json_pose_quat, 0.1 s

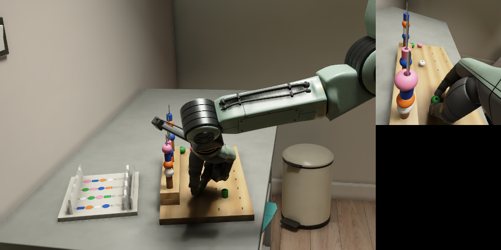R 463 -181 40, 23 -19 -95, -65 -76 -1, 5, tips 20 39 149, 21 74 150, 8 52 85, -13 49 75. Camera 587 813 567, -10 -93 -35, -99 12 -5
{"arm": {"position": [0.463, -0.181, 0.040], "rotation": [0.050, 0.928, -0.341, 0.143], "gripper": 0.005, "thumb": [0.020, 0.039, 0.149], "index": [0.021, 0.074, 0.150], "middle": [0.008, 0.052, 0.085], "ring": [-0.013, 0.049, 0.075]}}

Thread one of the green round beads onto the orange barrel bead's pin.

{"arm": {"position": [0.468, -0.185, 0.072], "rotation": [0.047, 0.933, -0.327, 0.145], "gripper": 0.000, "thumb": [0.020, 0.044, 0.147], "index": [0.021, 0.069, 0.148], "middle": [0.008, 0.052, 0.081], "ring": [-0.013, 0.049, 0.072]}}
